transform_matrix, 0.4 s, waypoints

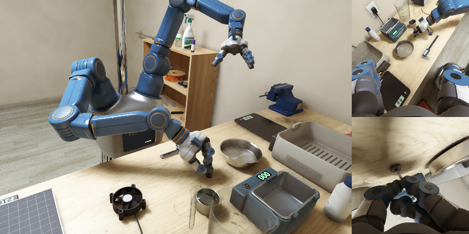R 653 18 53, 64 53 -56, -30 84 45, 0, tips 0 -24 117, 15 -6 111, -15 -19 89. L 444 288 303, 53 -52 -67, -78 -62 -14, 115, tips 0 72 116, 15 -71 117, -15 -71 117. Camera 1033 -416 495, -72 53 -46, 57 82 6
right matrix: -0.709 -0.305 0.635 0.653 0.111 0.842 0.528 0.018 -0.696 0.445 -0.563 0.053; gripper: 0.000; thumb: 0.000 -0.024 0.117; index: 0.015 -0.006 0.111; middle: -0.015 -0.019 0.089
left matrix: 0.342 -0.776 0.529 0.444 -0.593 -0.615 -0.519 0.288 0.729 -0.137 -0.671 0.303; gripper: 0.115; thumb: 0.000 0.072 0.116; index: 0.015 -0.071 0.117; middle: -0.015 -0.071 0.117

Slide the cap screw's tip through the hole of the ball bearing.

right matrix: -0.709 -0.306 0.635 0.654 0.110 0.842 0.528 0.017 -0.696 0.444 -0.564 0.048; thumb: 0.000 -0.022 0.116; index: 0.014 -0.010 0.108; middle: -0.015 -0.019 0.088
